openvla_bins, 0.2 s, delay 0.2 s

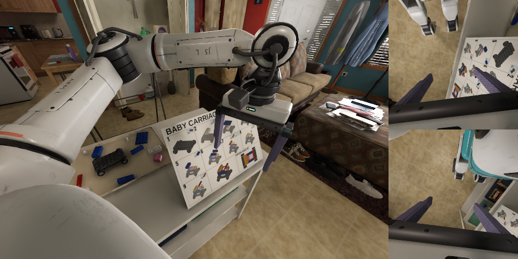R 250 224 110, 0 79 62, -82 -36 45, 128. L 127 67 387, 0 79 62, -82 -35 45, 128. Base. Head 35 38. Camera 530, 0 -79 -62

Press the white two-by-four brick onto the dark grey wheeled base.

128 128 128 128 128 128 255 115 108 124 128 120 122 175 128 128 128 128 128
